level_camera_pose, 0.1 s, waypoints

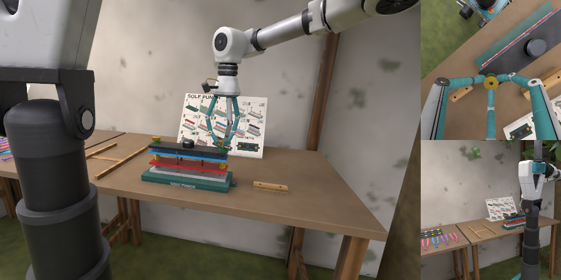R 50 197 649, 0 100 0, -17 0 99, 25, tips 0 -19 198, 16 10 199, -16 9 199. Base. Camera 351, 1 29 96, 100 -4 0
R512549412500600500483500599025t500500500i500500500m500500500 B500500500

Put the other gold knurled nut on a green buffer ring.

R512550412500600500483500599010t500513496i478489492m521490493
